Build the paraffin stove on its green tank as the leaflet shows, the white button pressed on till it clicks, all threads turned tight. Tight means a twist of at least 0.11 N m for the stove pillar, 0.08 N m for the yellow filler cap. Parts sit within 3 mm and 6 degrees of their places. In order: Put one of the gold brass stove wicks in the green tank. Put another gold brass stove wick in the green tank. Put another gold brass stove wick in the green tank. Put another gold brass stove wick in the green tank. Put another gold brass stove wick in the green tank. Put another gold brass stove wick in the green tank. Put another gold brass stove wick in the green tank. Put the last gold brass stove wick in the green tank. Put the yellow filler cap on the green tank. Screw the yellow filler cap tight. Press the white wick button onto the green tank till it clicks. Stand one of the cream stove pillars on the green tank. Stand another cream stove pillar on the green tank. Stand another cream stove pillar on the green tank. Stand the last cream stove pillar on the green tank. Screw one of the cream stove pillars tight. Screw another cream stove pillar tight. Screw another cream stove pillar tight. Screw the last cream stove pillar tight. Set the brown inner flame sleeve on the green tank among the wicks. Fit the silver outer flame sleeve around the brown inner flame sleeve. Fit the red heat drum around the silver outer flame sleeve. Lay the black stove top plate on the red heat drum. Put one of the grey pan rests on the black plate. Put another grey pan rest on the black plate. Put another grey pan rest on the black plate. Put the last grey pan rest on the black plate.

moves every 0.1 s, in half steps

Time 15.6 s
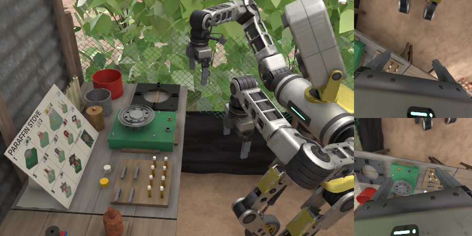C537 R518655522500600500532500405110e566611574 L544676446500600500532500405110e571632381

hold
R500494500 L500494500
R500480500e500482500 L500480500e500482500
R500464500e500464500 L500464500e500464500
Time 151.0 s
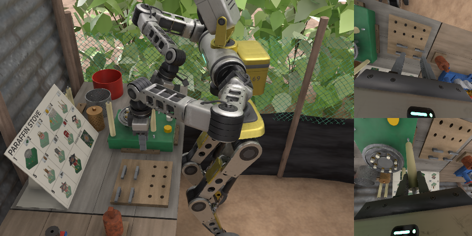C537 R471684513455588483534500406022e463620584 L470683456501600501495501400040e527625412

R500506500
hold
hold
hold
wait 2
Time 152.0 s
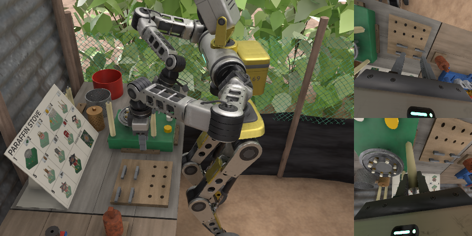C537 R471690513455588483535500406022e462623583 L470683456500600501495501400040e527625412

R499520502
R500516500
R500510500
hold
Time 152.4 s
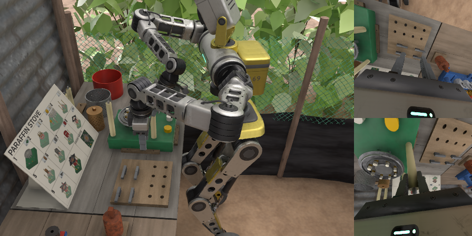C537 R472693513455588483535500406022e462624582 L470683456500600501495501400040e527625412

hold
hold
R500504500500500500512
hold
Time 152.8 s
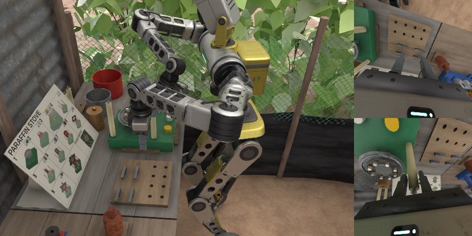C537 R472693513455588484534500406034e462624582 L470683456500600501495501400040e527625412

R498502499
hold
hold
hold
R511478505
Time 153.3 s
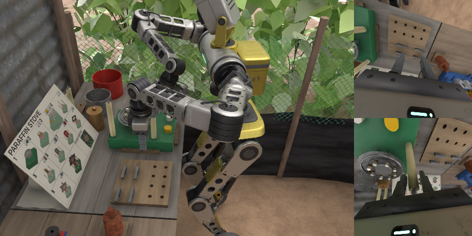C537 R471693513455588483535500406034e462624582 L470683456500600501495501400040e527625412

R521456511
R523436519
R518428525500502500500
R500438531
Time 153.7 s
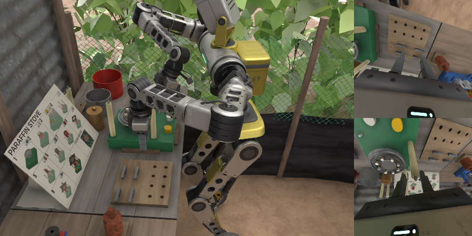C537 R476680517455588483534500406034e464617586 L470683456500600501495501400040e527625412

R479458534501504503500
R448478539
R426494544499506502500
R412508547499506502500
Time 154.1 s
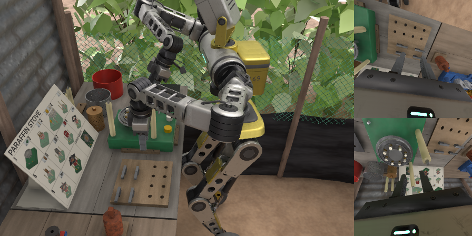C537 R466675525453587485531500405034e464616599 L470683456500600501495501400040e527625412

R407514548501506503500
R405514547501506503500
R405514547499506502500
R405514547499506502500
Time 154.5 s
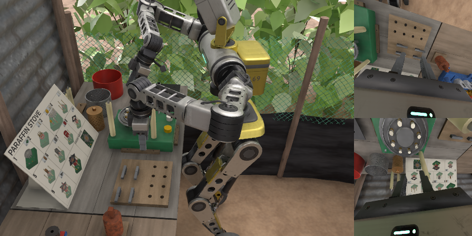C537 R446678536452586486527500404034e465622615 L470683456500600501495501400040e527625412

R407512548501506503500
R407512548501506503500
R406514546499506502500
R406514546499506502500
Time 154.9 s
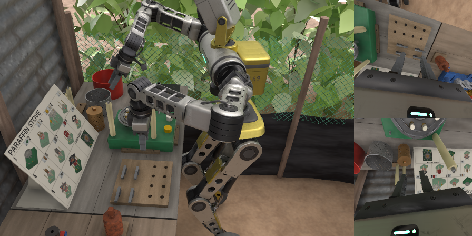C537 R425681546450586488523500403034e467627623 L470683456500600501495501400040e527625412

R405512547500506504500e506512518
R407512548500506504500
R408512547501506503500
R406514546499506502500
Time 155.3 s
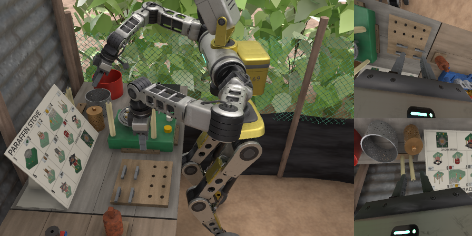C537 R405683557448585491519501402034e467631625 L470683456500600501495501400040e527626412

R406516546498506503500
R412518540498506503500
R424522533
R445524518501502503500
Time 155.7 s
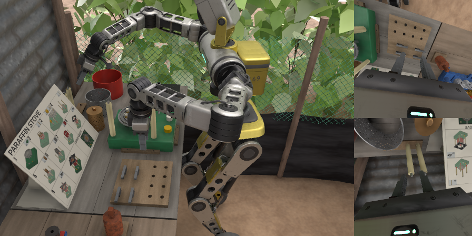C537 R386688566447584492515500401034e465635622 L470683456500600501495501400040e527626412

R468522506
R486514501
hold
hold
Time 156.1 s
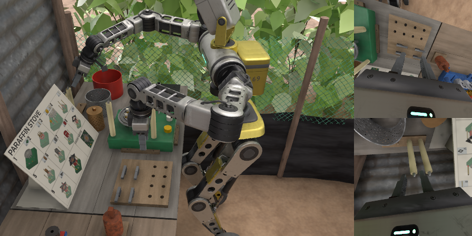C537 R381691567446584492514500401034e464637620 L470683456500600501495501400040e527626412

hold
hold
R488520497
R474540496
R468554495
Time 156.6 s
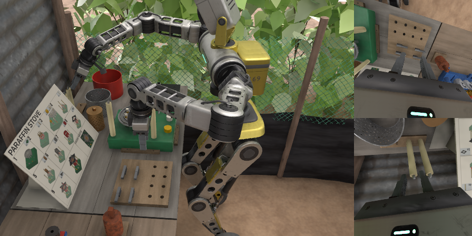C537 R380694567446584492514500401034e463640617 L470683456500600501495501400040e527626412

R466554493498500499500
R471548494
R474538496
R485522498
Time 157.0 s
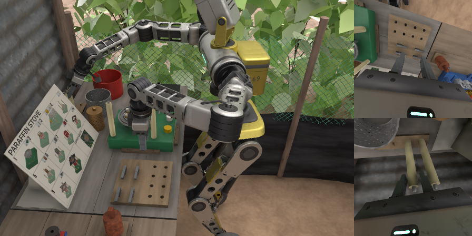C537 R373704566446584492514500401034e461646610 L470683456500600501495501400040e527626412

hold
hold
R500498500500500500482
R500500500
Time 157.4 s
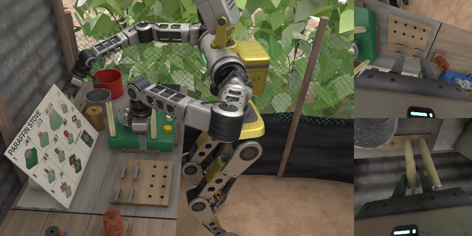C537 R372706566446584492514500401022e461647609 L470683456500600501495501400040e527626412

hold
hold
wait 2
R500478500
R501454498
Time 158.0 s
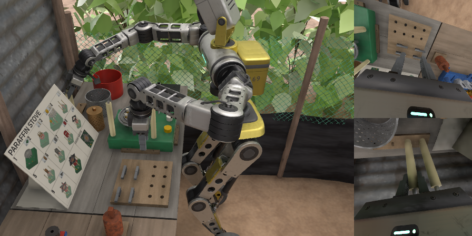C537 R372705566446584492514500401022e461646609 L470683456500600501495501400040e527626412

R508428498500502500500
R519416500500506500500
R538412500499510497500
R558420498500514496500
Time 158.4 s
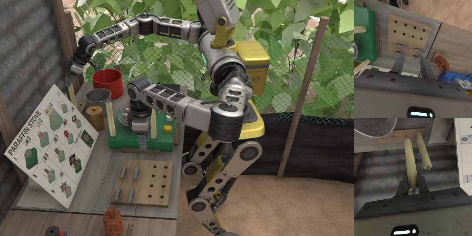C537 R376688565447584494510499401022e462637613 L470683456500600501495501400040e527626412

R575432497500518496500
R586446497500520496500e522452537
R596460496499522497500
R602470495500524496500
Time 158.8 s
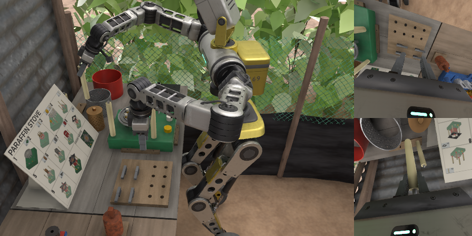C537 R394676564448585501496499400022e466627621 L470683456500600501495501400040e527625412

R602478495500524496500
R602482495499524497500
R606488495501526498500
R606492495501526498500
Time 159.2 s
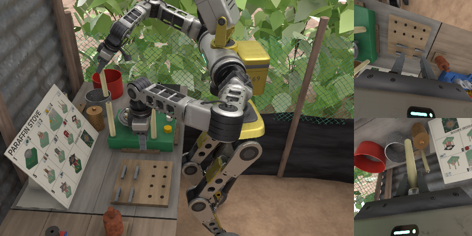C537 R417671563450586511478499402022e469622625 L470683456500600501495501400040e527626412

R607496493501526498500e505476491
R607498493501526498500e502474485
R607502493501526498500e498478480
R606504495502526501500e494480471
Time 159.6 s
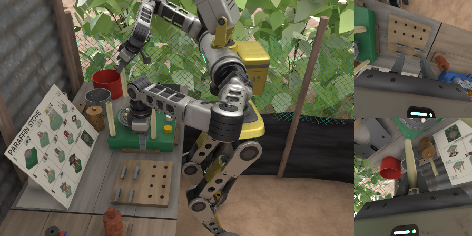C537 R439671561453586520460500408022e470617622 L470683456500600501495501400040e527625412

R605508494502524501500e499466460
R606512492502524501500e504452448
R606520492502526501500e509444435
R599528495502524501500e506456429
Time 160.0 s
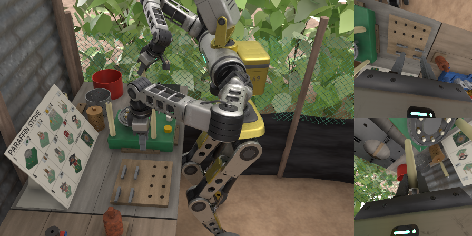C537 R459672560456585528446500416022e470608612 L470683456500600501495501400040e527626412

R579540497502518501500
R556548497502514501500
R532546498
R513536498 L500500500
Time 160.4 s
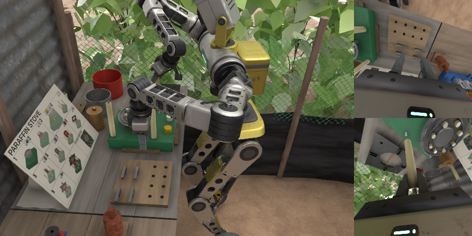C537 R475682559458584535436500423022e468607599 L470683456500600501495501400040e527625412

R506522499
hold
hold
hold
hold
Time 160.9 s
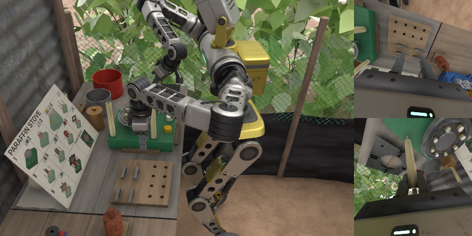C537 R475685559458584535436500423022e467609598 L470683456500600501495501400040e527625412

hold
hold
R497514501
R497528501499500502500
R499530502
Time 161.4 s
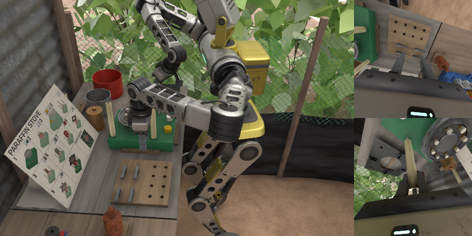C537 R475689559458584535436499423022e466610597 L470683456500600501495501400040e527625412

R500522500
R502520501
R500516500
R500510500
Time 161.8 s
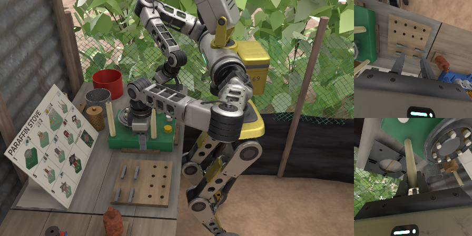C537 R475693559458584535436500423022e465613595 L470683456500600501495501400040e527625412

hold
hold
R498502499500500500512
hold
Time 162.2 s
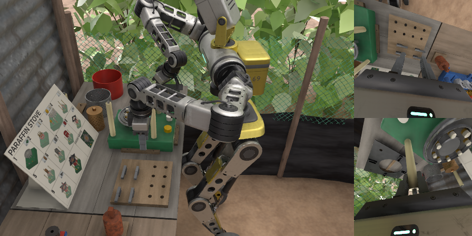C537 R475693559458584535436500423022e465613595 L470683456500600501495501400040e527625412

hold
hold
hold
hold
R511478493
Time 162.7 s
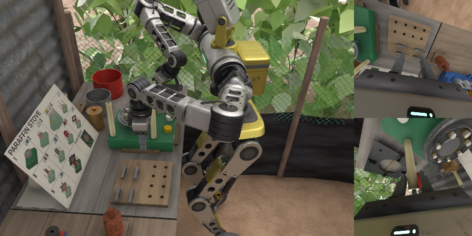C537 R475693559458584535436500423034e465613595 L470683456500600501495501400040e527625412

R520454482
R522434471500498500500
R515424467498494499500
R496432472499490497500
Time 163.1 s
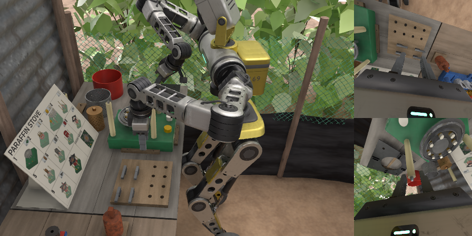C537 R479680554457584533438499422034e468606593 L470683456500600501495501400040e527625412

R470450479499486497500e513478524
R436470486498480499500
R409486491498476499500
R398502498498474499500
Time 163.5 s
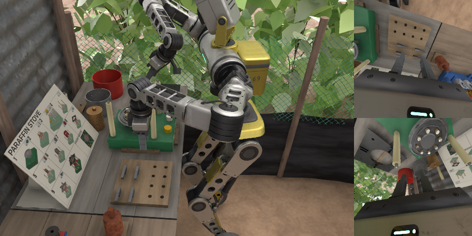C537 R467672550455585526449499414034e469606602 L470683456500600501495501400040e527625412

R393514502499472502500
R391520506499472502500
R391522506499474502500
R391522506501474503500e499528537
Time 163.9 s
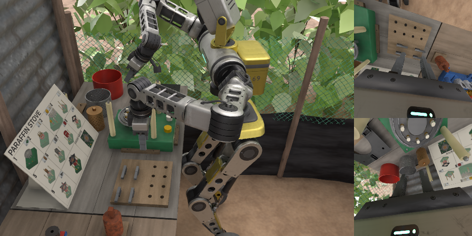C537 R443676551450585516467499406034e468614613 L470683456500600501495501400040e527625412

R391522506500474504500e499526528
R391522506500474504500e497528524
R391522506500474504500
R392524504500474504500
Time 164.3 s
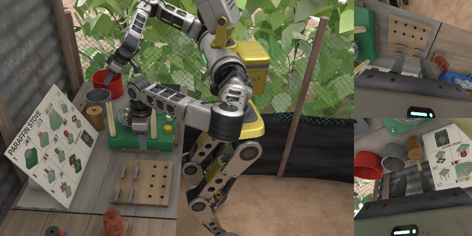C537 R420680553446584507486499401034e467620618 L470683456500600501495501400040e527625412

R394524505501474506500
R394524505500476507500
R395526503500476507500
R400528502500478507500
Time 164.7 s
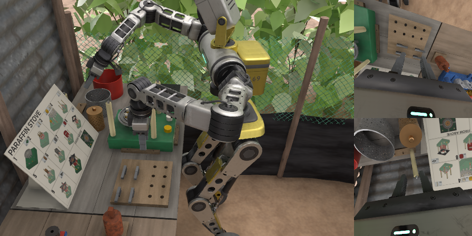C537 R400685555443582498501499400034e465627617 L470683456500600501495501400040e527625412

R410528501500482507500
R436526498500488504500
R463522496499492502500
R484512495
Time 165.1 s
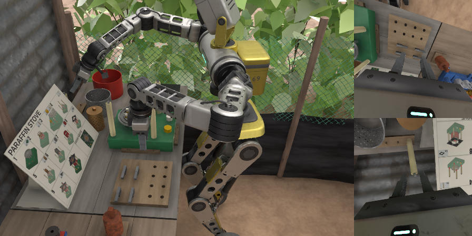C537 R383690555441580492513500401034e462633612 L470683456500600501495501400040e527625412

hold
hold
hold
hold
R489514498
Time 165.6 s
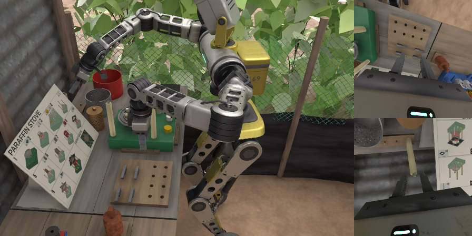C537 R382691555441580491514500401034e462633612 L470683456500600501495501400040e527625412

R479528496
R473538495502500501500
R470540496
R471540494
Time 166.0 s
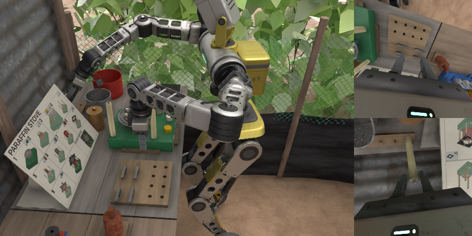C537 R376699554441580492514500401034e460639607 L470683456500600501495501400040e527625412

R471540494
R474534496
R480526497
R489512498
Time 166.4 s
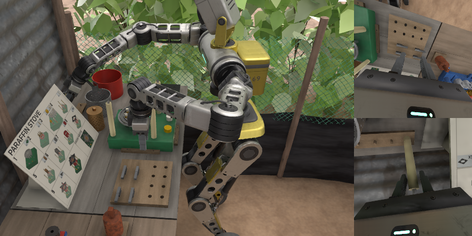C537 R371706553441580492514500401034e459645600 L470683456500600501495501400040e527625412

hold
hold
R500500500500500500482
hold
hold
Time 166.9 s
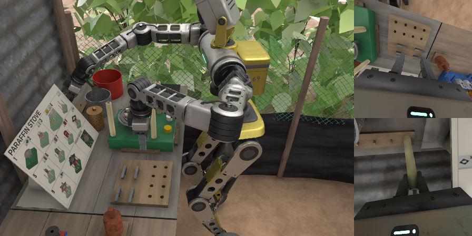C537 R370706553440580492514500401022e459645600 L470683456500600501495501400040e527625412

hold
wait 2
R500478500
R500452500
R504424500
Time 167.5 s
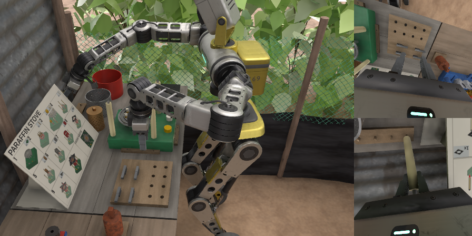C537 R370702553440580492514500401022e459643601 L470683456500600501495501400040e527625412

R515410502500498500500
R530408504500496500500
R548418506500494500500
R569436510500494500500e523444561
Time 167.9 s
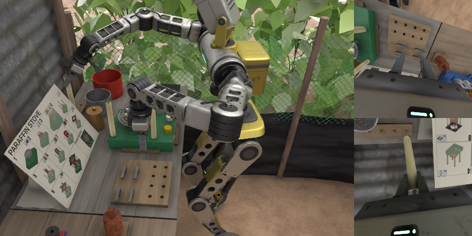C537 R378681554440580490517501402022e461632609 L470683456500600501495501400040e527625412

R584454512500492500500
R596476512498490499500
R602492513499490497500
R604504514501490498500
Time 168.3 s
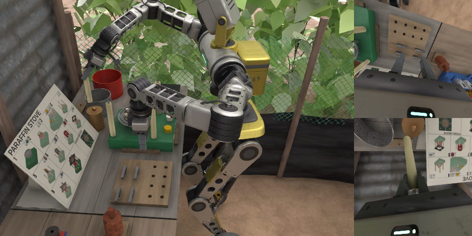C537 R399676557441580486524500403022e468624624 L470683456500600501495501400040e527625412

R602512513500490500500
R602516513500490500500
R600520512500490500500
R591522512500490500500
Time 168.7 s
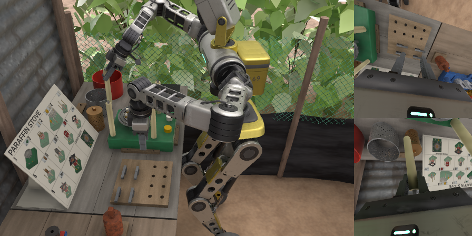C537 R421680559442579481531501405022e475624636 L470683456500600501495501400040e527625412

R576526509498492499500e523506531
R551526505499494497500
R527522502
R511514502
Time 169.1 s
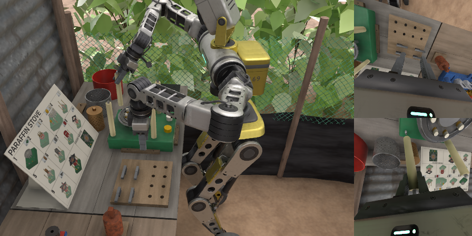C537 R430684560444580479535500406022e479626641 L470683456500600501495501400040e527626412

hold
hold
hold
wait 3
R498516499
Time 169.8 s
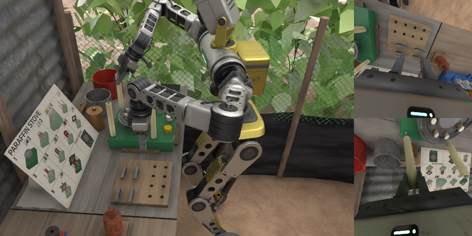C537 R430685560443580479535500406022e479626641 L470683456500600501495501400040e527626412

R498530499
R498532499
R501524498
R500520500
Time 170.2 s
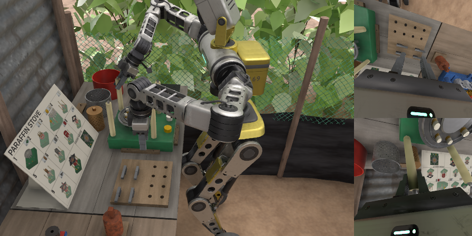C537 R430691560444580479535500406022e477629640 L470683456500600501495501400040e527626412

R502518501
R500510500
hold
hold
R500504500500500500512
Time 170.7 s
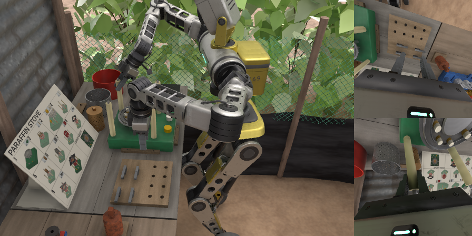C537 R430693560443580479535500406022e477630640 L470683456500600501495501400040e527626412

hold
hold
hold
hold
hold
